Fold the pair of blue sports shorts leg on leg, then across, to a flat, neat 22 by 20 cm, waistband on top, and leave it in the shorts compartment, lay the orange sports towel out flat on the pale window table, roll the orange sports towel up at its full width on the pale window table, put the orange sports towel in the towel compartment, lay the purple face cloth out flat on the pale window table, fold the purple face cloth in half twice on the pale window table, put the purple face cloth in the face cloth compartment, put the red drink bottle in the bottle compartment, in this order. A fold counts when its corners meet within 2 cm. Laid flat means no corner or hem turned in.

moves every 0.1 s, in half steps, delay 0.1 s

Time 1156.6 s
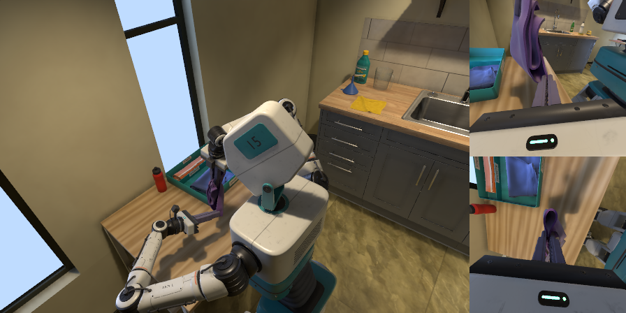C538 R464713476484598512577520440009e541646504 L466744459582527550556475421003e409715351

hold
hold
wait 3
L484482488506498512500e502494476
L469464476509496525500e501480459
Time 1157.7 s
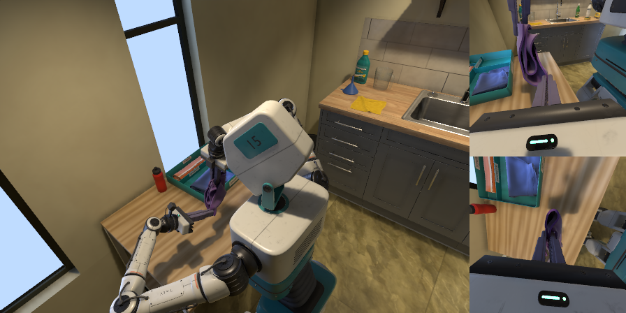C538 R464713476484598512577520440009e541645504 L459734453574539555562493422003e409708341

L466438480496492518500
L466432480491492514500
L467434482489492514500
R501500502500500500518 L471436485489490512500
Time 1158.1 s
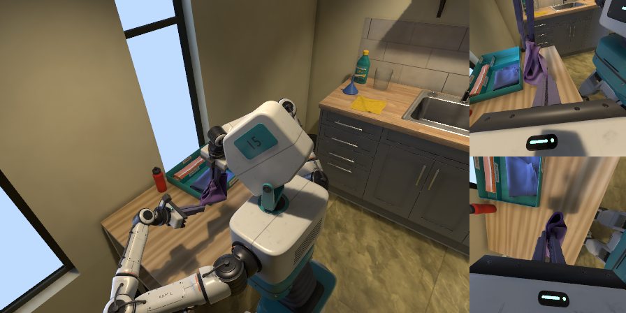C538 R464713476484598512577520440009e541646504 L451721448564550558567500425003e409698335

R505498505 L474442488490488510500
R506496508502500499536 L476448488492488508500e503464495
R509498512498500500500 L478454491494490507500
R511498513491500504500 L483458494495492505500
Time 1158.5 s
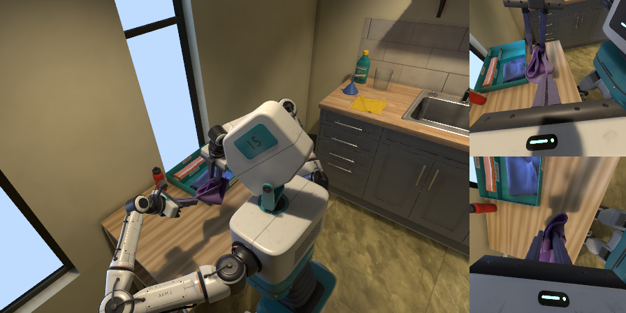C538 R464712476483598512577521440036e542646504 L446708446555560558573500431003e409690335

R517500516482500508500 L490464498495496503500
R522502521475500511500 L490466500495500503500
R527502527473500512500 L492468500495500503500
R530504530473500512500 L494470499497500503500
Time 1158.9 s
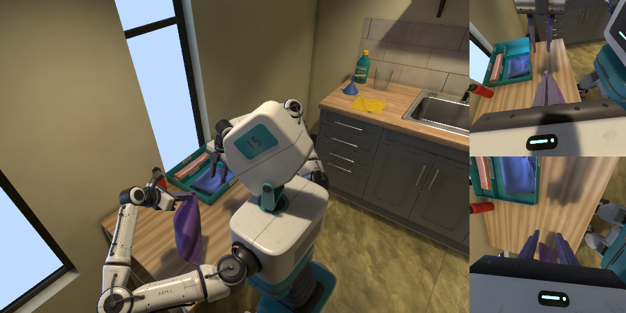C538 R468712480478597500576517437045e551651511 L442699445551564558575500434003e409686337

R529504525473500512500 L494474499497500503500
R523504518475500513500 L496476499497500503500
R518506512474500515500 L496480501497500503500
R514510509474500515500 L494484501
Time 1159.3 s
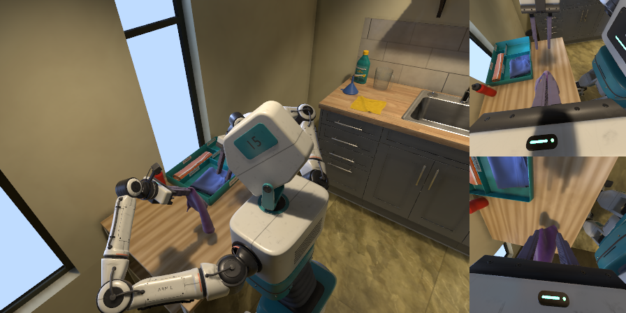C538 R474713485468593480574511434045e567663519 L441693445549566556575500434003e409683340

R515516508474498515500 L496484499498500501500
R513520505476498517497 L496484499
R513522505476498517500 L496486499498500501500
R511526505476498517500 L498486500
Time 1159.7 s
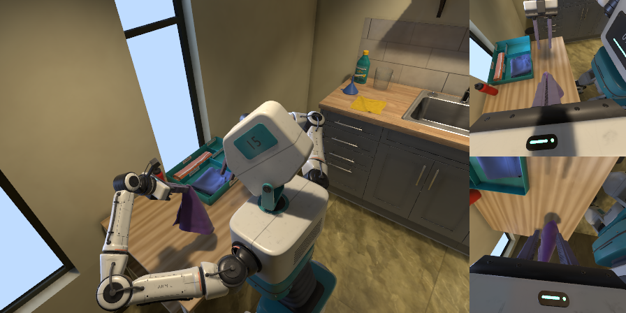C538 R477716487457582462574507433045e579675522 L440690444549568555575500434003e409681342

R509532506474498515500 L498488501500498502500
R509534504474498515500 L498490501500498502500
R507536504476498517500 L498490500498500501500
R505540503476500517500 L498492500498500501500
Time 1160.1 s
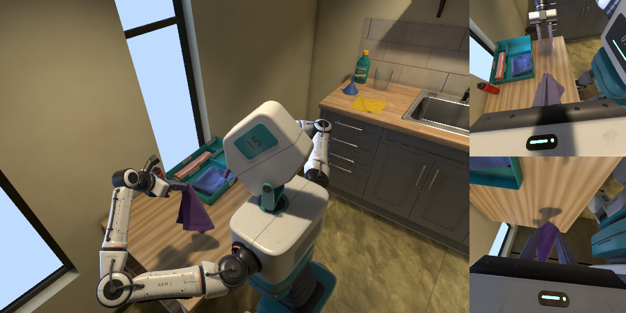C538 R479723488449567446574503433042e588685521 L440687445547569554575500434003e409679343

R503542503476500517500 L498494500
R502540500476498515497 L498498500500500502500
R502526500486498509497
L500500502
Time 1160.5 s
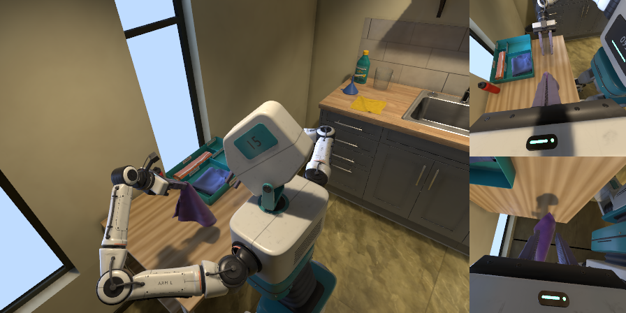C538 R480732488442549435575500434042e593693520 L439686444547570553575500434003e409678345

hold
hold
hold
hold
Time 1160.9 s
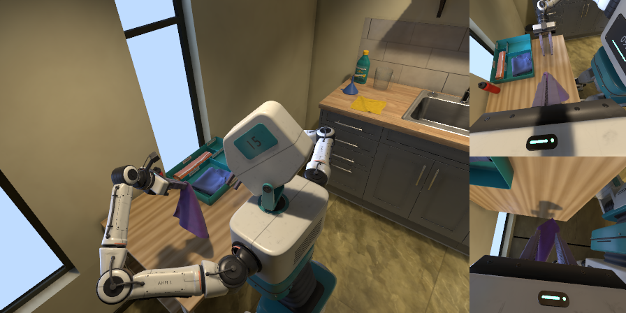C538 R480733489442547434575500434039e593694520 L439686445547571553575501434003e409678345

hold
hold
hold
hold
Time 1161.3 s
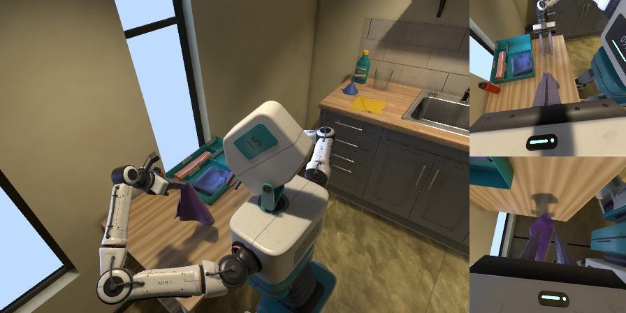C538 R480733489442547434575500434039e593694520 L439686445547571553575501434003e409678345

hold
hold
hold
hold
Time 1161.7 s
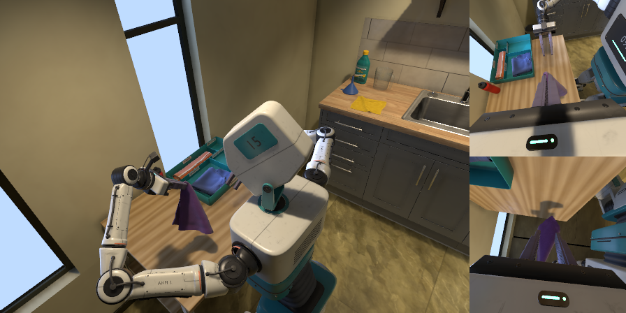C538 R480733489442547434575500434039e593694520 L439686445547571553575501434003e409678345

hold
hold
hold
hold
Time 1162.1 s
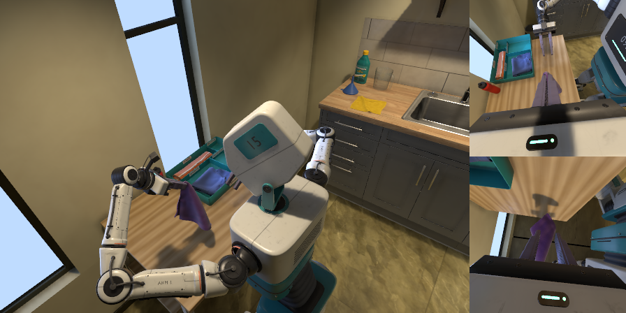C538 R480733489442547434575500434039e593694520 L439686445547571553575501434003e409678345

hold
hold
hold
hold
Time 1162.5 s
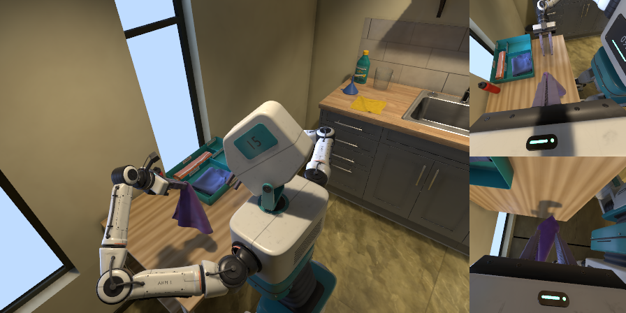C538 R480733489442547434575500434039e593694520 L439686445547571553575501434003e409678345

hold
hold
hold
hold
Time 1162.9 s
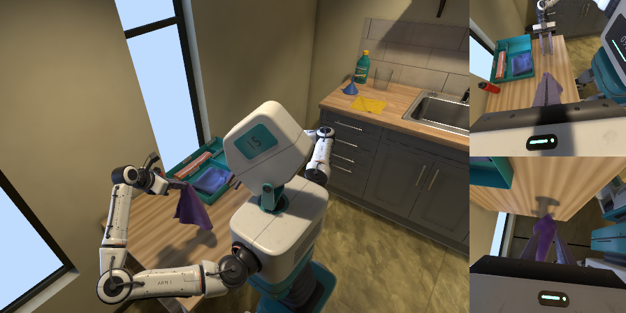C538 R480733489442547434575500434039e593694520 L439686445547571553575501434003e409678345

hold
hold
hold
hold
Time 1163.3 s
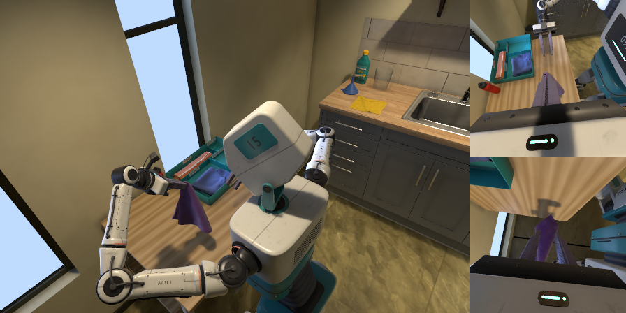C538 R480733489442547434575500434039e593694520 L439686445547571553575501434003e409678345

hold
hold
hold
hold
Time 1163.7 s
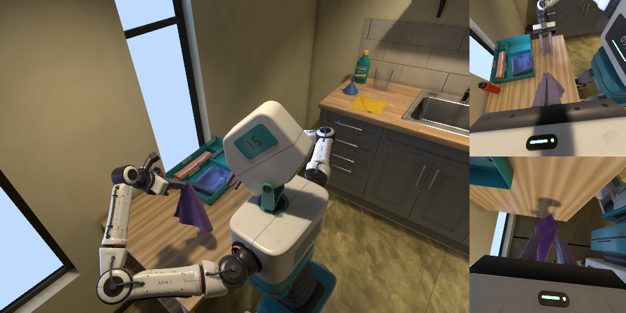C538 R480733489442547434575500434039e593694520 L439686445547571553575501434003e409678345

hold
hold
hold
hold
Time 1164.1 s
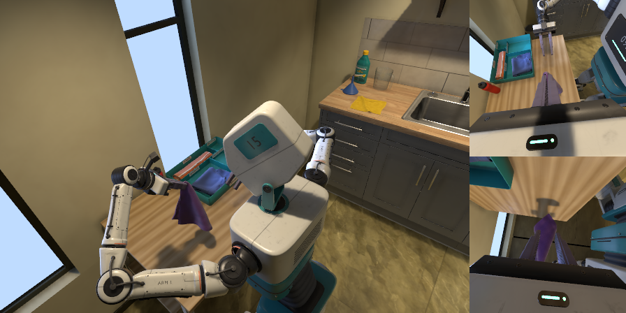C538 R480733489442547434575500434039e593694520 L439686445547571553575501434003e409678345

hold
hold
hold
hold
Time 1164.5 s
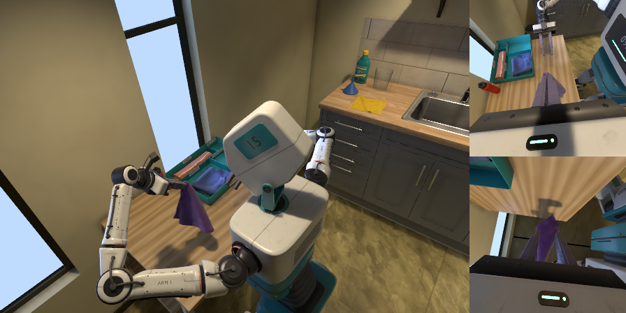C538 R480733489442547434575500434039e593694520 L439686445547571553575501434003e409678345

hold
hold
hold
hold
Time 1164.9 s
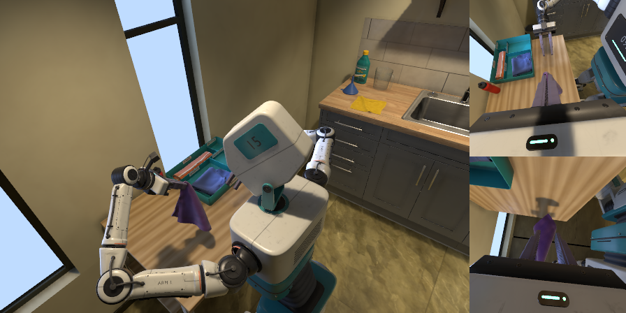C538 R480733489442547434575500434039e593694520 L439686445547571553575501434003e409678345

hold
hold
hold
hold
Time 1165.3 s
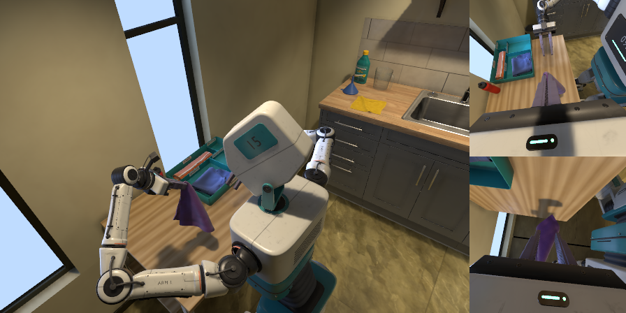C538 R480733489442547434575500434039e593694520 L439686445547571553575501434003e409678345

hold
hold
hold
hold
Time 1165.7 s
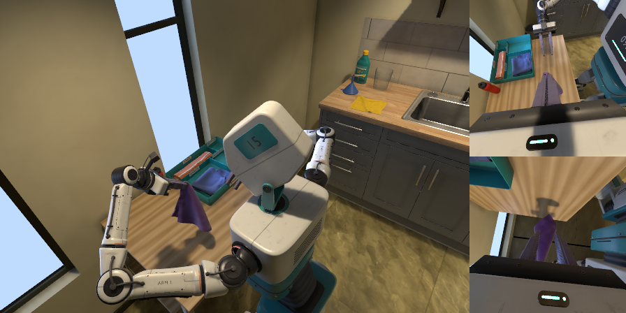C538 R480733489442547434575500434039e593694520 L439686445547571553575501434003e409678345

hold
hold
hold
hold
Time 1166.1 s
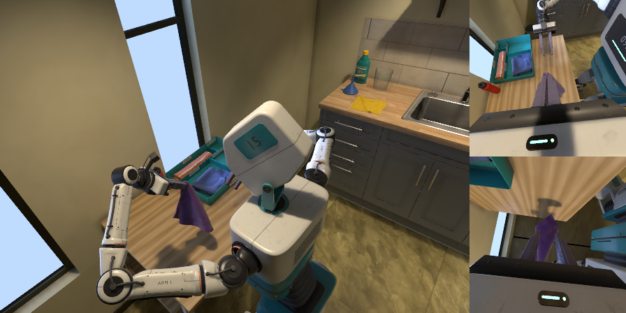C538 R480733489442547434575500434039e593694520 L439686445547571553575501434003e409678345

hold
hold
hold
hold
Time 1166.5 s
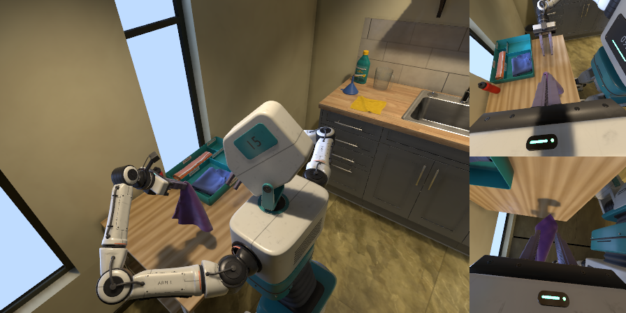C538 R480733489442547434575500434039e593694520 L439686445547571553575501434003e409678345

hold
hold
hold
hold
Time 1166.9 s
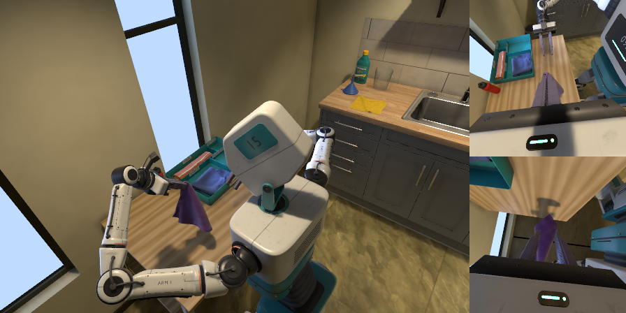C538 R480733489442547434575500434039e593694520 L439686445547571553575501434003e409678345

hold
hold
hold
hold
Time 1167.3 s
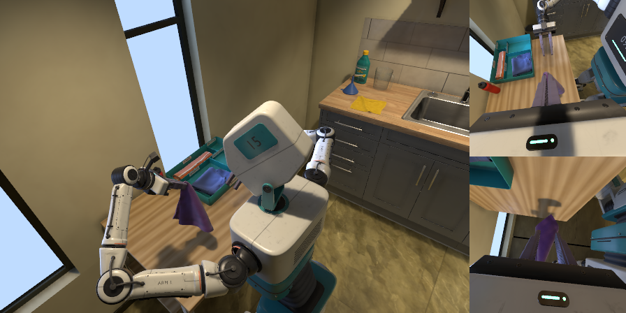C538 R480733489442547434575500434039e593694520 L439686445547571553575501434003e409678345

hold
hold
hold
hold
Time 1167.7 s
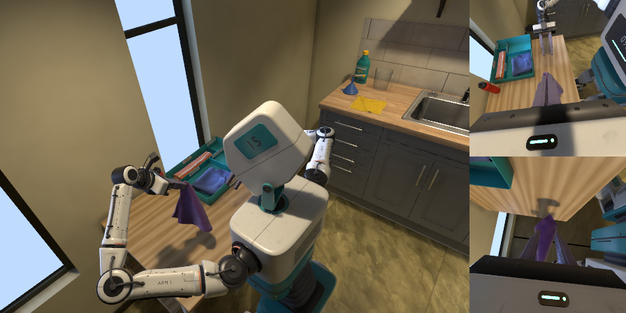C538 R480733489442547434575500434039e593694520 L439686445547571553575501434003e409678345

hold
hold
hold
hold
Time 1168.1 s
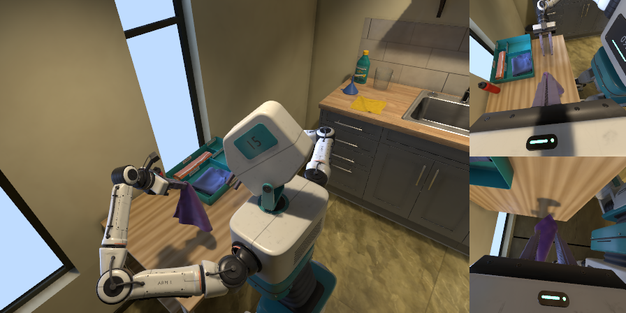C538 R480733489442547434575500434039e593694520 L439686445547571553575501434003e409678345

hold
hold
hold
hold
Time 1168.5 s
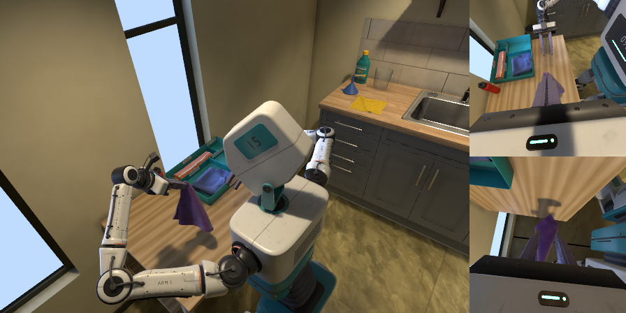C538 R480733489442547434575500434039e593694520 L439686445547571553575501434003e409678345

hold
hold
hold
hold
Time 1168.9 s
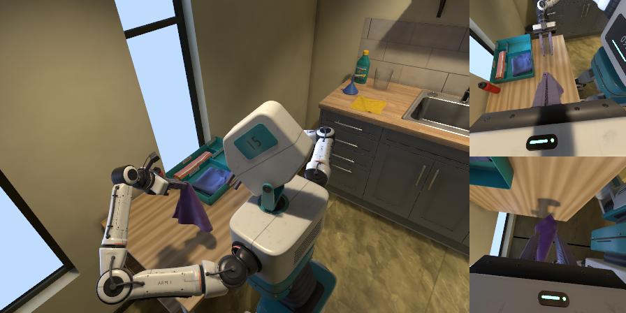C538 R480733489442547434575500434039e593694520 L439686445547571553575501434003e409678345

hold
hold
hold
hold
hold
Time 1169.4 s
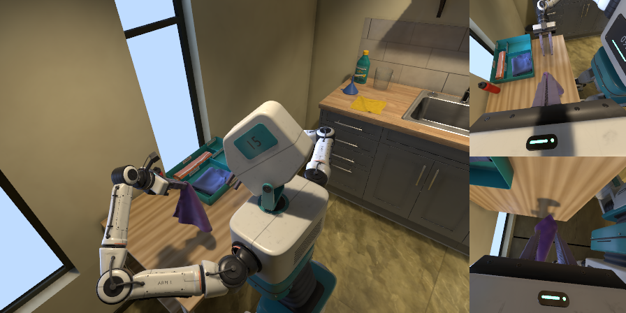C538 R480733489442547434575500434039e593694520 L439686445547571553575501434003e409678345

hold
hold
hold
hold
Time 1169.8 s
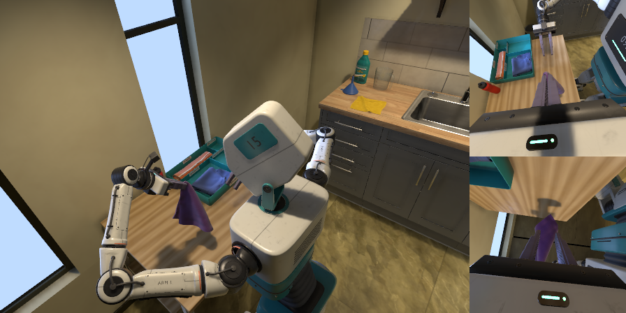C538 R480733489442547434575500434039e593694520 L439686445547571553575501434003e409678345

hold
hold
L499500498494504507500e502482509
L499502496491508514500
L499504496490508518500
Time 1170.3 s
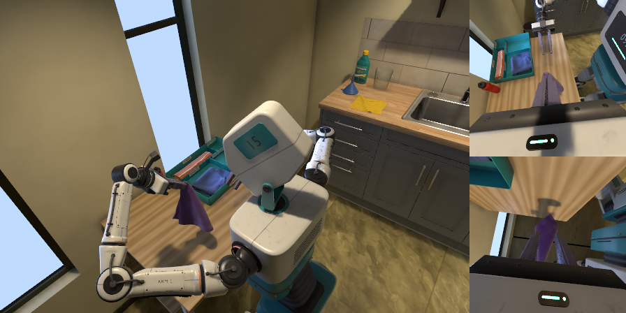C538 R480733489442547434575500434039e593694520 L439686444545573550573501432003e409676346

L499506496489508520500
L497504495490508518500
L497504495490510518500
L497504495490510518500
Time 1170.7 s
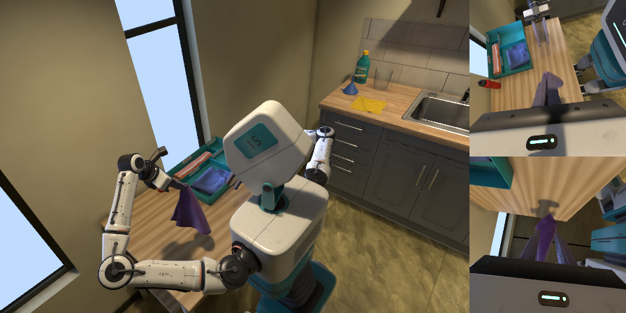C538 R480733489442547434575500434039e593693520 L439687443538582543569505428003e410671351

L499504496488510518500
L499502496490510518500
L499502498490508518500
L499504498490508518500
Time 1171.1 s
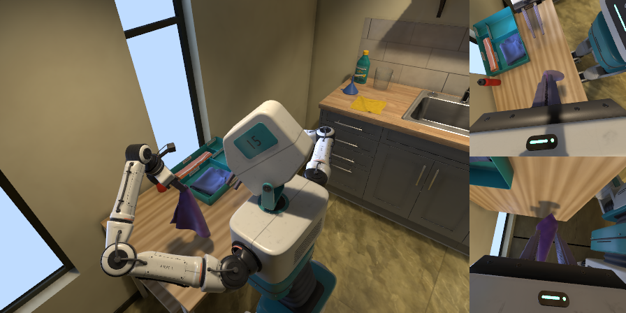C538 R480733489442547434575500434039e593693520 L438687442530590533562508422003e411667357

L499504496490510518500
L497504495490510518500
L497504495490510518500
L499504496490510518500e514476518
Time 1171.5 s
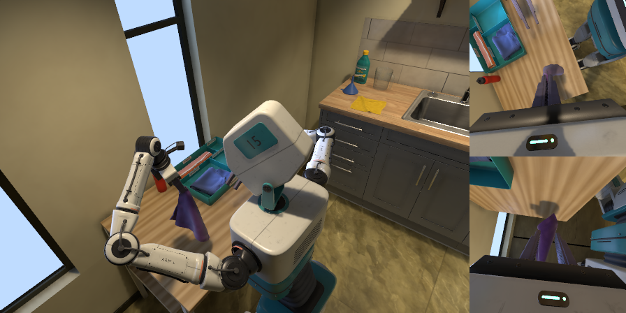C538 R480733489442547434575500434039e593693520 L438688441517596522555510417003e413663363

L499504496490508516500
L499502496490508516500e515472514
L499502496490510518500e520466511
L499504496490510518500e523464507
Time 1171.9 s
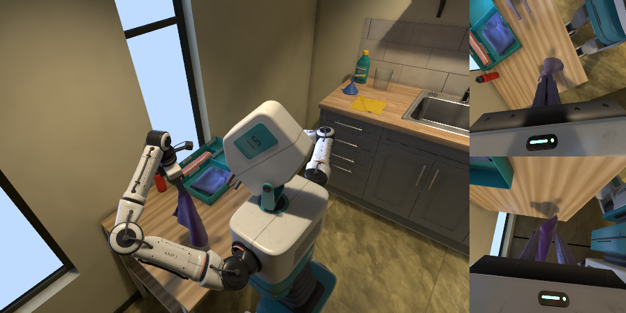C538 R480733489442547434575500434039e593694520 L437689440506599514548509413003e416657366

L499504496490510518500e525464506
L499504496490510518500e525464506
L499504496490510516500e527464506
L499502496490510516500e529464507
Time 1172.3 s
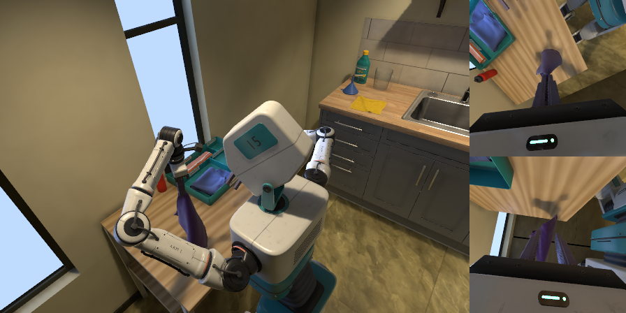C538 R480733489442547434575500434039e593694520 L437690439492600505540508409003e421649368

L497502495490510518500e529468509
L497504495490508518500
L499504496490508518500e526476512
L499504496490510518500e531470509
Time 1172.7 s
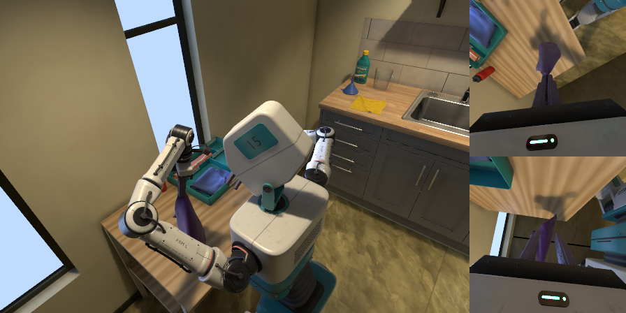C538 R480733489442547434575500434039e593694520 L437691438479598498533505406003e427643370

L499504496490510518500
L499504496490510516500e528476511
L497502495491508514500e536472506
L499500498494506509500
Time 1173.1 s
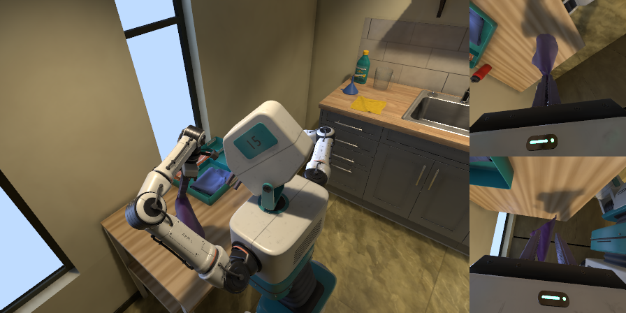C538 R480733489442547434575500434039e593694520 L436692437466594493525501403003e433637372

hold
hold
L500500500500500500500
hold
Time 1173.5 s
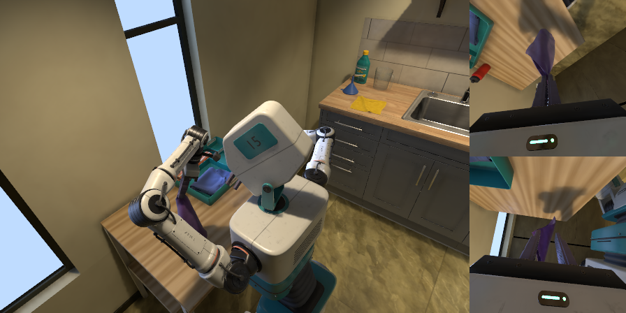C538 R480733489442547434575500434039e593694520 L436692437464593491523500403003e436635372

hold
hold
hold
hold
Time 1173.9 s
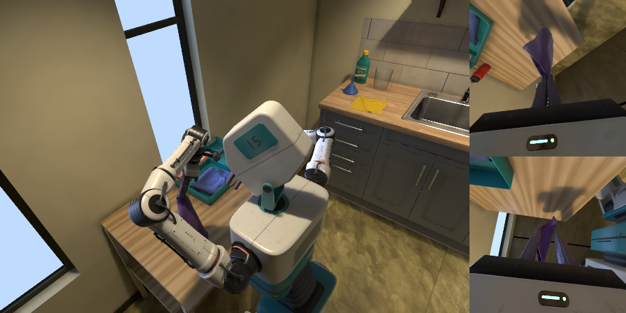C538 R480733489442547434575500434039e593694520 L436692437463593491524500403003e436635372

hold
hold
hold
hold
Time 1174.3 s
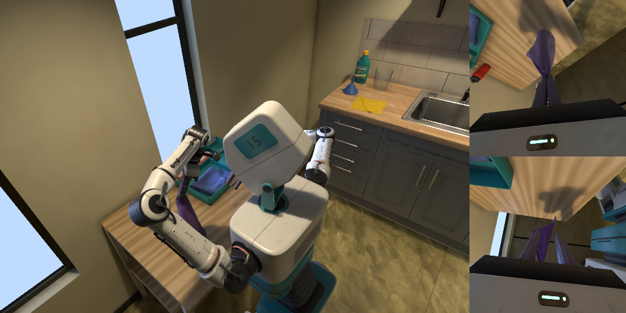C538 R480733489442547434575500434039e593694520 L436692437463593491524500403003e436635372

hold
hold
hold
hold
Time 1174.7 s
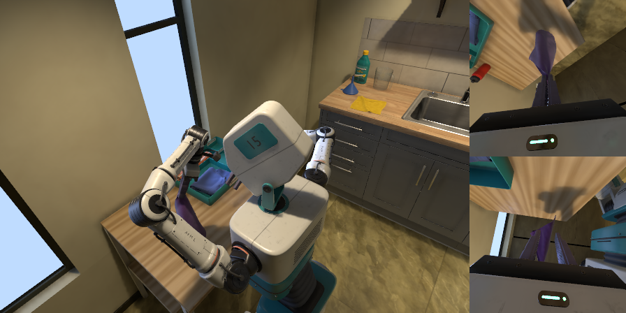C538 R480733489442547434575500434039e593694520 L436692437463593491524500403003e436635372

hold
hold
hold
hold
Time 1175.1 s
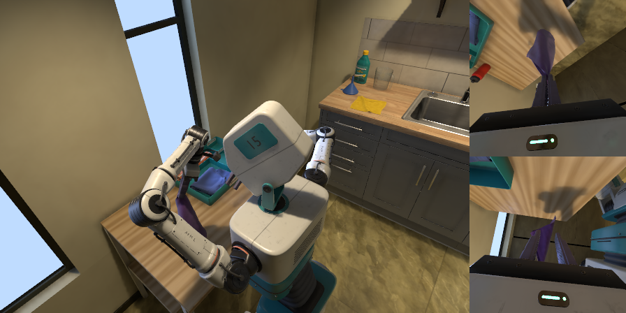C538 R480733489442547434575500434039e593694520 L436692437463593491524500403003e436635372

hold
hold
hold
hold
